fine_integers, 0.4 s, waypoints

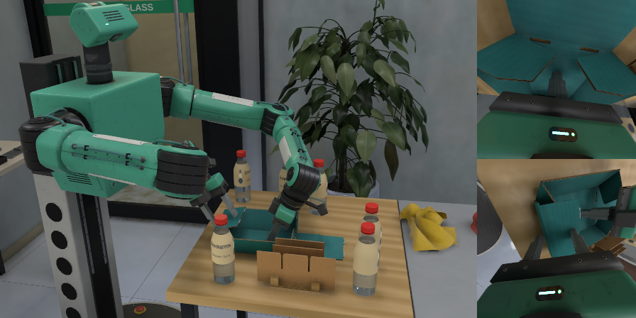R 396 40 853, 49 9 -86, 85 18 50, 57. L 528 68 798, -42 -9 -90, 19 -98 1, 0. Base. Camera 949 -1062 1493, -39 85 -35, 92 40 -4
39569,4036,85250,17362,21254,5617,5719,52807,6812,79767,30030,2804,-6818,0,0,0,0

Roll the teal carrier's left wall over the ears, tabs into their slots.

39657,3986,85169,17370,21261,5598,3060,52756,6873,78884,30062,2832,-6770,0,-3,6,3
